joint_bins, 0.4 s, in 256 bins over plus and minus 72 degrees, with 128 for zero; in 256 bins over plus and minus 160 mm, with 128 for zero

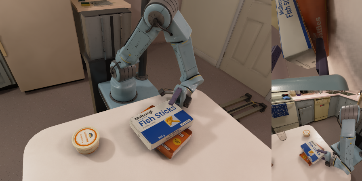R joints -8 29 34 135 135 -113 -71, 440 46 31, 47 -84 -28, -14 24 -96, 72. Torso joints 428. Camera 802 -299 519, -70 36 -62, 44 90 3

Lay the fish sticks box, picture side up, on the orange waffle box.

120 127 129 126 137 129 127 255 128
